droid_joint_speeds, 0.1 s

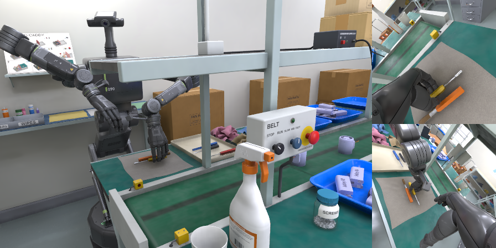R joints -40 137 35 130 61 -32 69, 420 -149 174, 0 0 -100, 86 50 0, 96, tips 15 -12 123, 21 106 124, 4 106 125, -13 107 122, -28 104 102. L joints 89 17 -109 91 58 -61 75, 498 6 19, -20 4 -98, -96 20 20, 16, tips 15 -30 125, 22 -62 126, 4 -60 125, -13 -57 122, -28 -58 110. Torso joints 247. Base. Camera 1483 -398 461, -83 48 -27, 51 86 -5

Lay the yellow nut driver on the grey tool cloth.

[0.00, 0.00, 0.00, 0.00, 0.00, 0.00, 0.00, 0.00, 0.000, 0.000, 0.000, 0.000, 0.000, 0.000, 0.000, 0.000, 0.000, 0.000, 0.000, 0.000, 0.000, 0.000, 0.000, 0.00, 0.00, 0.00, 0.00, 0.00, 0.00, 0.00, 0.78, 0.000, 0.000, 0.000, 0.000, 0.000, 0.000, 0.000, -0.018, -0.001, 0.001, -0.034, -0.001, 0.000, -0.028, 0.000, 0.000, 0.000, 0.000, 0.00]
